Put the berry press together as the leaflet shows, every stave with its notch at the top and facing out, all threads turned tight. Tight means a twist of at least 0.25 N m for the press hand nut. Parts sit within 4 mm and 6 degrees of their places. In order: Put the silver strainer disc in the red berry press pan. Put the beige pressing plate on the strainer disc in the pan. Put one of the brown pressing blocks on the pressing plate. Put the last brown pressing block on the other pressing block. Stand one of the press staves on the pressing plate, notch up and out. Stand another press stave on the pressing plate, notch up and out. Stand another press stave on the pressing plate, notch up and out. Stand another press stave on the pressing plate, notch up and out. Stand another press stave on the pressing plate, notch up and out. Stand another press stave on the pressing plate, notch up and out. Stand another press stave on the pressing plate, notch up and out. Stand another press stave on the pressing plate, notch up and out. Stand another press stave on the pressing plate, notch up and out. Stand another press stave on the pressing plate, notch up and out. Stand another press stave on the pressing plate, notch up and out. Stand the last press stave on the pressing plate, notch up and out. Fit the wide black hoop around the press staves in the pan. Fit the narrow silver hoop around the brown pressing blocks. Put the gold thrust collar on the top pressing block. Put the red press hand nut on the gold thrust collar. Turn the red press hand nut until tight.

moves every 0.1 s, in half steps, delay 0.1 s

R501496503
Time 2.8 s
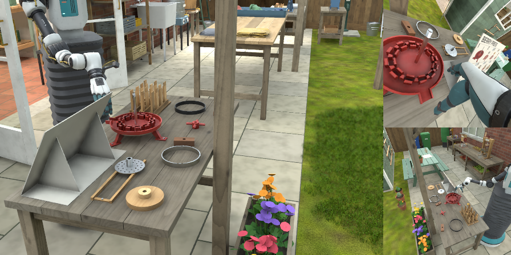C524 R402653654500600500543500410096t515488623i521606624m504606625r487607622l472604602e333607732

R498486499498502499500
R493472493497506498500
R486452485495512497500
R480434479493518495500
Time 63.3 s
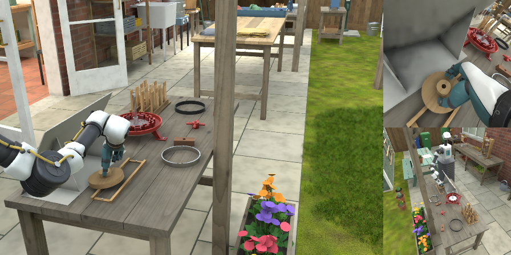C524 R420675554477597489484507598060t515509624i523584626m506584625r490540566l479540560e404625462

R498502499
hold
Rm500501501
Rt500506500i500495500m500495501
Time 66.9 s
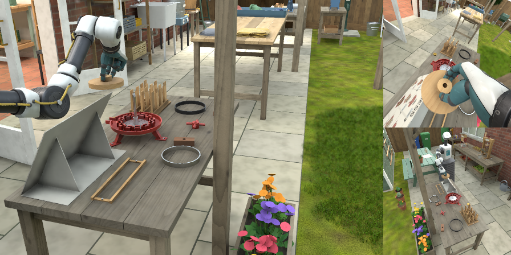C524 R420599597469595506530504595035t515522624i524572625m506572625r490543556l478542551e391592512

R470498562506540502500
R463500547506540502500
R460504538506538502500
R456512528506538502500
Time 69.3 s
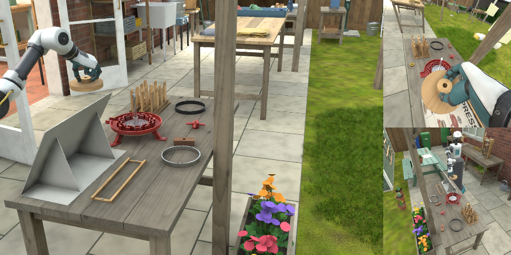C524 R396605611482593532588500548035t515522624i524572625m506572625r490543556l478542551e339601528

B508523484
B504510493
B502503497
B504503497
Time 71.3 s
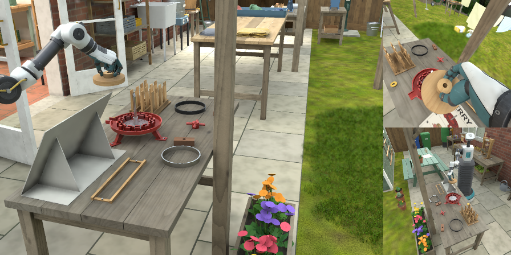C524 R418605629493593536598500518035t515522624i523572625m507572625r490543556l478542551e338601569

B551538460
B551538460
B551537461
B551537461
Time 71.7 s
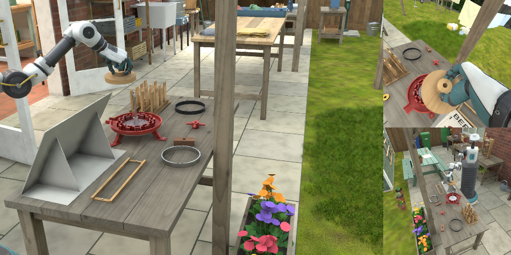C524 R428605635498593537600500507035t515522624i523572625m507572625r490543556l478542551e342601584

B550537461
B550537461
B549536462
B547534464
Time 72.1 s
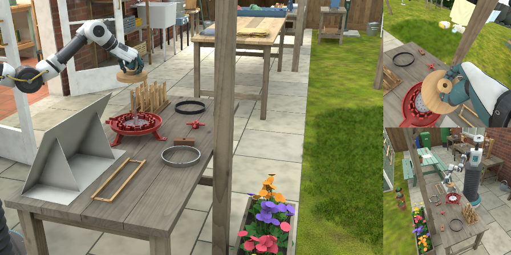C524 R439605639502593537600500495035t515522624i523572625m507572625r490543556l478542551e348601599

B544533466
B542532468
B540530469
B537528470
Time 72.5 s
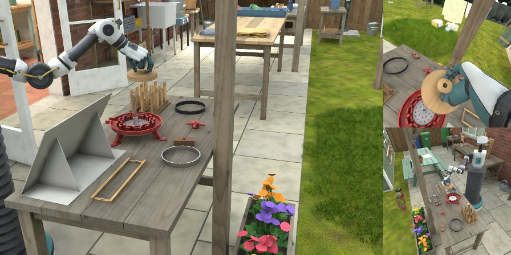C524 R449605642506593537599500485035t514522624i523572625m507572625r490543556l478542551e354601611

B534526473
B532524476
Rt503515497m500494498 B529521478
B525519480
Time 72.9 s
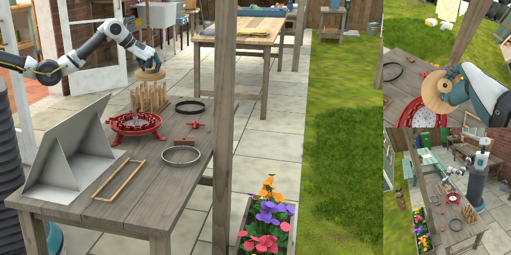C524 R457605644508593536598500478035t515522624i523572625m507572625r490543556l478542551e360601619

B520516484
B517513486
B514511489
B510508492
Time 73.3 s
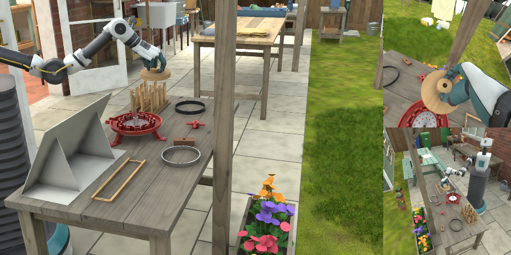C524 R461605644510593536597500474035t516522624i523572625m507572625r490543556l478542551e362601623

Rt501516496 B506505496
hold
hold
hold
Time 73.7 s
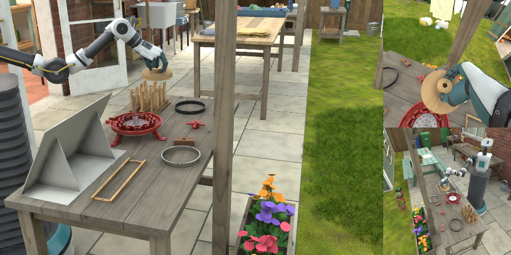C524 R462605644510593536596500473035t515522624i523572625m507572625r490543556l478542551e364601625

hold
hold
R496496502
R481502496
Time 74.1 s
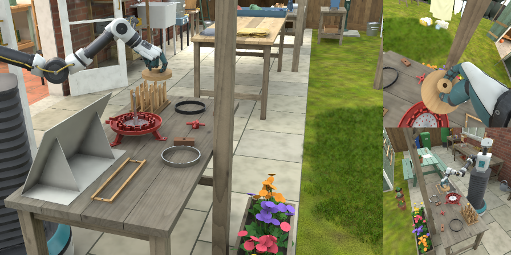C524 R462605644510593536596500473035t515522624i523572625m507572625r490543556l478542551e364601625

R462510488
R441518479
R426524474500502500500
R416530474
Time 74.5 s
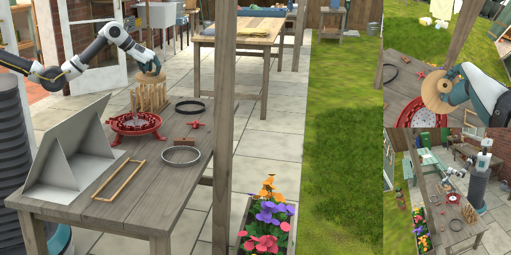C524 R451610640511593535596500472035t515522624i523572625m507572625r490543556l478542551e358612621

R413532474
R416530474502500501500
R420528475502502501500
R437522479
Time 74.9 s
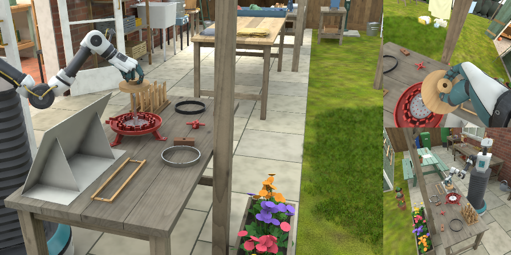C524 R436616635511593536596500471035t515522624i523572625m507572625r490543556l478542551e350624614

R454514486
R476504493
hold
hold
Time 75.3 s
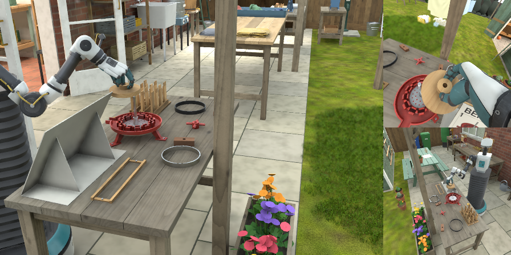C524 R428619632511593536596500471035t515522624i523572625m507572625r490543556l478542551e343630608

R498496503
hold
hold
hold
R505498525497500501500
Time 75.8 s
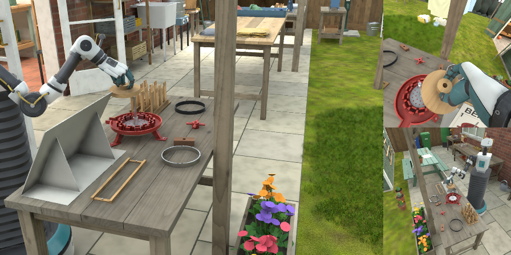C524 R429619633511593536596500471035t515522624i523572625m507572625r490543556l478542551e343630608

R512502550496500499500
R518504576494500501500
R522506585493500500500
R517512577
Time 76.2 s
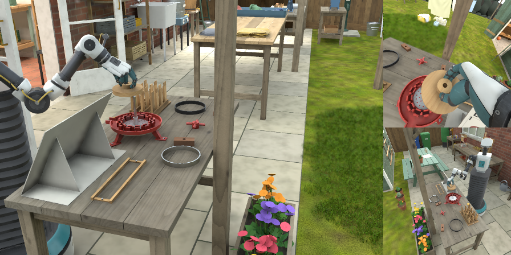C524 R432621644510594533596500471035t515522624i523572625m507572625r490543556l478542551e343627625

R510520556496500499500
R504522529
R500520510
R497520501
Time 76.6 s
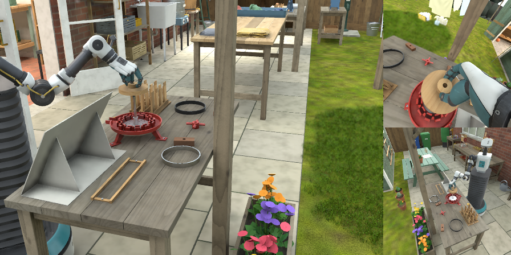C524 R434626654510595531596499471035t515522624i523572625m507572625r490543556l478542551e341627632

R497522501
R497534501
R497552501
R497570501
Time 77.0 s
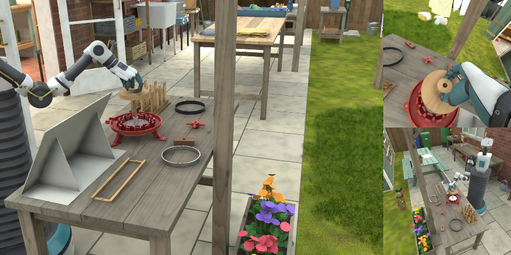C524 R435631653510595531596499471035t515522624i523572625m507572625r490543556l478542551e339629631

R497578501
R497576501
R497568501
R497548501
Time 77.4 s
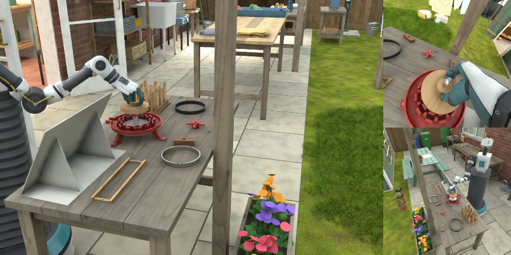C524 R435650653510595531596499471035t515522624i523572625m507572625r490543556l478542551e333634628

R496528502
R496510502
hold
R497496501
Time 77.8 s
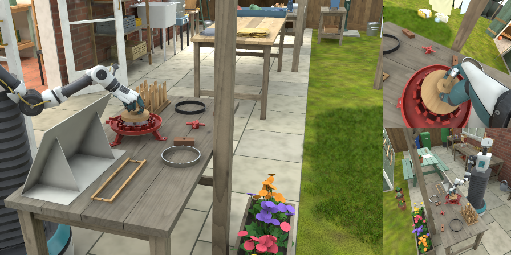C524 R434656653510595531596499471035t515522624i523572625m507572625r490543556l478542551e331635627

hold
R497498501t501513498i499492499m500495499
Rt500504500i500497500m500498500
Rt500499500i500501500m500501500
R499498502t500497500i500503500m500503500
Rt500495500i500505500m500505500
Rt500487500i500512500m500514500r500500503l500498504
R497496501i500509500m500515500r500499504l500499503
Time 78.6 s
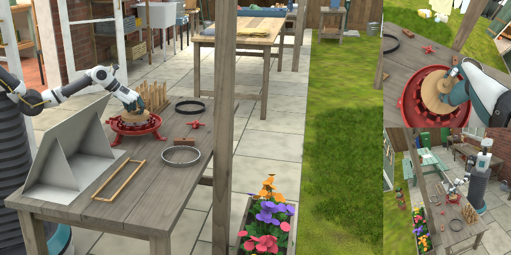C524 R434656653510595531596499471043t515518625i524576626m507575625r490543556l478542551e331635627

Rt500493500m500514500r500498507l501498506
Rl500499503
Rm500499500r500500504l500500503
Rm500496501r500500502l500500502
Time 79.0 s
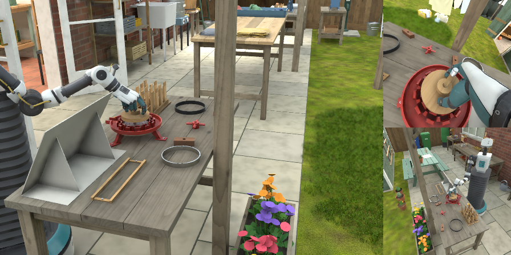C524 R434656653510595531596499471063t515509625i524584626m507591625r490541563l478540556e331635627

Rm500495501r500500502
Rm500496500
Rl501500501
R497494501r500499501
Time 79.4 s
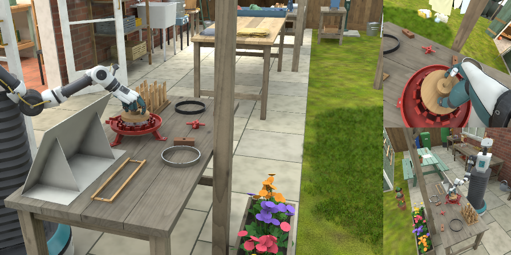C524 R434656653510595531596499471061t515509625i524584626m507586625r490541565l478540558e331635627

R497476501
R498452499l500499501
R496426492
R493410485
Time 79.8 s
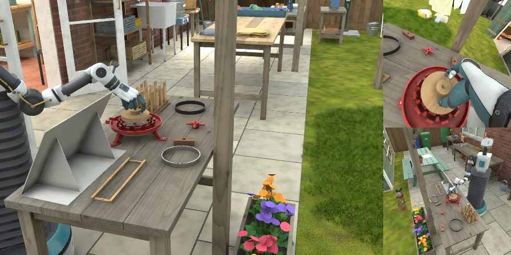C524 R434650653510595531596499471060t515509625i524584626m507585625r490540566l479539559e334634628

R490402479
R490406479
R491422482
R493444488
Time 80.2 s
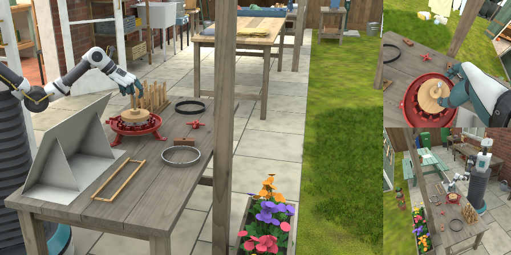C524 R433633649510595531596499471060t515509625i524584626m507585625r490540566l479539559e338631627

R496468495
hold
R497496501
hold
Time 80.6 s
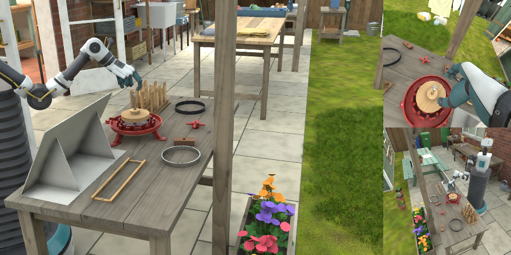C524 R433626647510595531596499471060t515509625i524584626m507585625r490540566l479539559e341629627

R497494501t500504500i500496500m500496500
R497482501t501507500i500497500
R497466501t500503500i500497500
R496460502t500508499i500496499m500496499r500500499l500500499
R496464502t500499500i500499500m500499500r500501500l501500500
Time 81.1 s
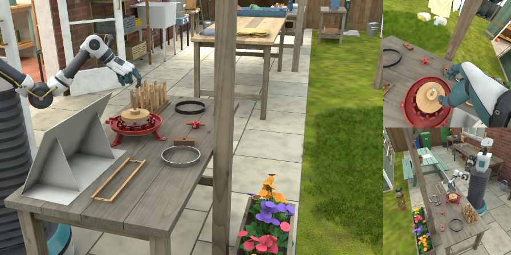C524 R433621647510595531596499471051t515514625i524580626m507580625r490540566l478539559e343627628

R496476502t500499500
R497490501r500500501l500500501
hold
hold
B501500501
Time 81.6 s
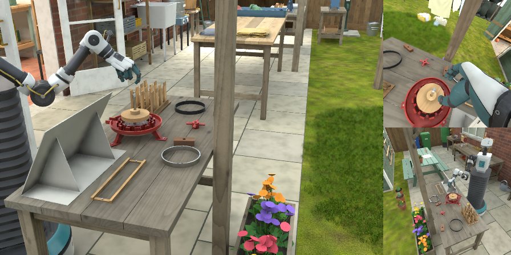C524 R433618647510595531596499471052t515514625i524580626m507580625r490540566l478539560e344625628

B504501503
B509503505
B514504508
B518505511
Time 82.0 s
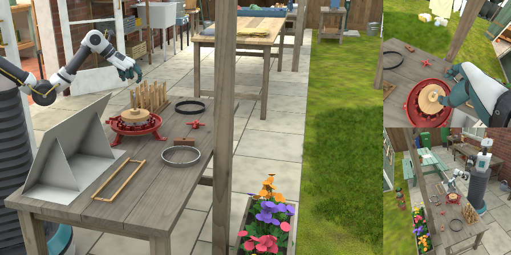C524 R435618652510595531596499472052t515514625i524580626m507580625r490540566l478539560e347625632

B522507514
B526509516
B531510519
B534511521
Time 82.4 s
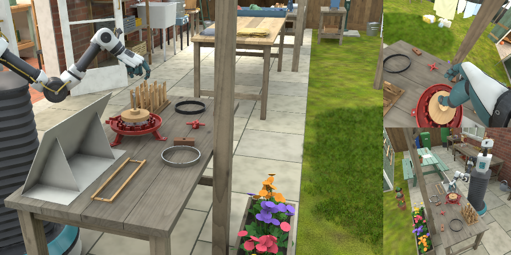C524 R443618667508595531597499477052t515514625i524580626m507580625r490540566l478539560e357625643

B537512524
B541513526
B544514527
B546515528
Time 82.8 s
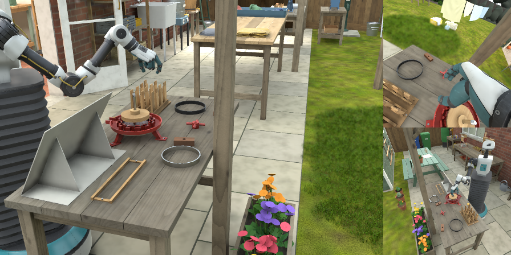C524 R453618689506595532599499483052t515514625i524580626m507580625r490540566l478539560e366625657

B548515530
B549516531
B551517532
B551517532
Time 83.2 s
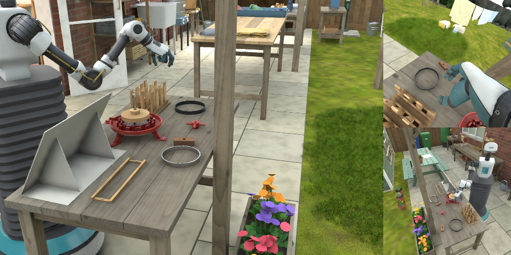C524 R466618725503595532600499493052t515514625i524580626m507580625r490540566l478539560e384625686

B551516532
R496494499501500498500 B551517532
B551517532
B549516531
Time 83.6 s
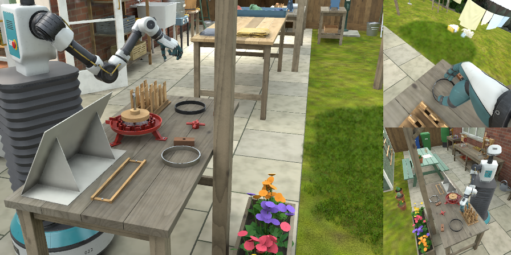C524 R474618759500594533600499503052t515514625i524580626m507580625r490540566l478539560e396626713

B547515530
B546515529
R497496498 B544514527
B542513526
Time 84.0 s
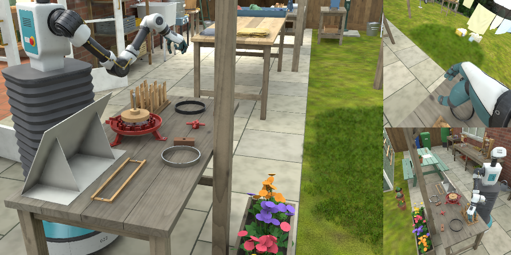C524 R479618791497594533599499512052t515514625i524580626m507580625r490540566l478539560e406626738

B539512524
B536512522
B532510520
B527509517
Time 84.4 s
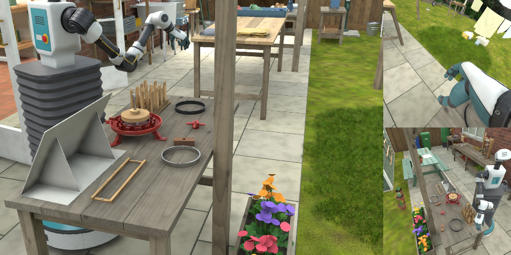C524 R481619813495595532598499518052t515514625i524580626m507580625r490540566l478539560e410626754

B523507515
B519506512
B515504510
B511503506
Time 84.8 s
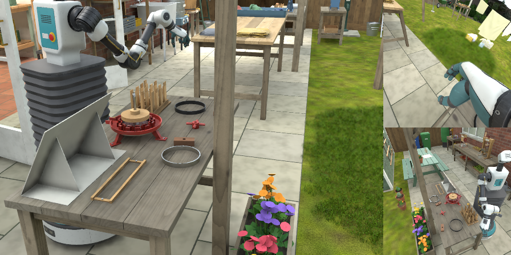C524 R481618830494595532598499522052t515514625i524580626m507580625r490540566l478539560e414626769

B506502504
hold
hold
hold
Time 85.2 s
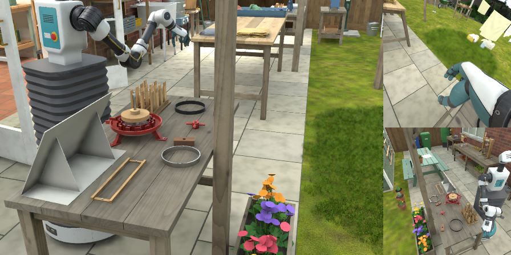C524 R481618832494594532597499523052t515514625i524580626m507580625r490540566l478539560e414626771

hold
hold
hold
hold
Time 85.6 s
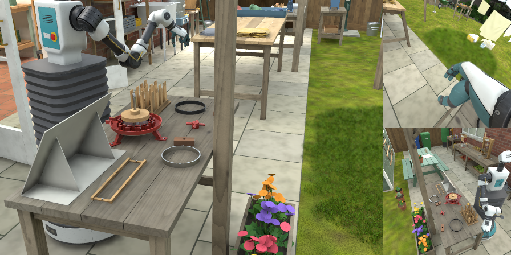C524 R481619832494595532597499523052t515514625i524580626m507580625r490540566l478539560e414626771

hold
R506504480500504500500
R517516458498508499500
R529528433496514499500
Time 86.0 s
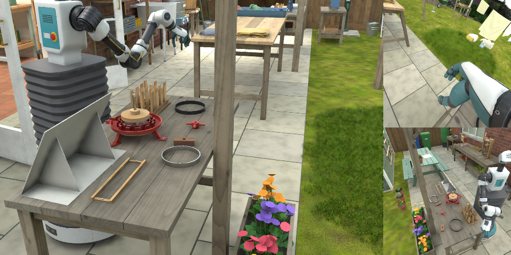C524 R483620828495595532598499520052t515514625i524580626m507580625r490540566l478539560e415627768

R538534417496518499500
R541538409496520499500
R541536409496520499500
R541538409496520499500
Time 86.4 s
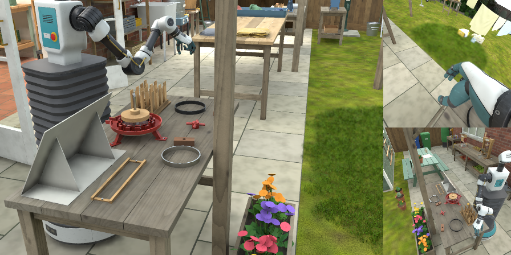C524 R492628810499596529600499506052t515514625i524580626m507580625r490540566l478539560e422632750

R543538408496520499500
R542538410494520501500
R542538407494520501500
R541538409494520501500
